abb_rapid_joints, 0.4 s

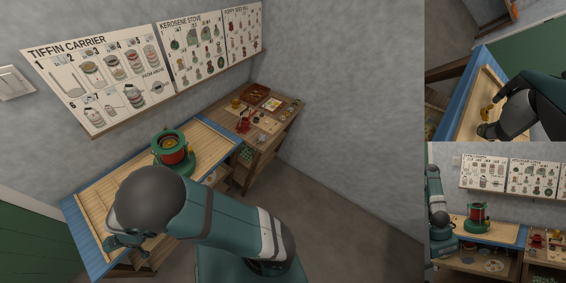R joints -76 39 122 -25 -39, 194 514 31, 42 12 -90, -28 96 0, 29, tips 15 17 125, 15 77 125, 7 44 74. Torso joints 624. Base. Camera 17 161 773, 65 -10 -75, -15 -99 0
MoveAbsJ [-76.5,39.0,121.8,-24.8,-38.9], vmax, fine, tool0;
g_MoveTo 28.8;
Set_thumb [15.4,16.7,124.8];
Set_index [14.8,77.2,125.1];
Set_middle [6.6,43.9,74.3];
Set_torso [624.0];
Set_base [0.0,0.0,0.0];

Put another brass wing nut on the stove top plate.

MoveAbsJ [-76.5,39.6,121.7,-25.5,-38.8], vmax, fine, tool0;
g_MoveTo 27.4;
Set_thumb [15.4,20.1,124.3];
Set_index [15.3,74.7,125.1];
Set_middle [6.6,43.8,73.6];
Set_base [0.1,0.0,0.0];
